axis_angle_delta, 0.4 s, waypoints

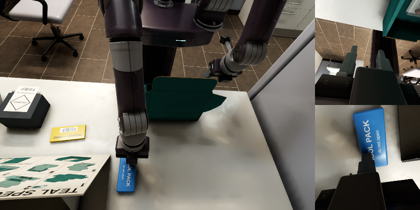R 592 -97 30, 17 -2 -98, 0 -100 2, 0. L 288 202 153, -46 0 -89, 1 -100 -1, 44. Base. Camera 744 -71 607, -56 9 -83, 1 99 10

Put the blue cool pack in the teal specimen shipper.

right position: -2.3 -0.1 3.6; rotation: 0.01 1.00 0.00 2.9
left position: 0.0 0.0 0.0
base: 0.0 0.0 0.0
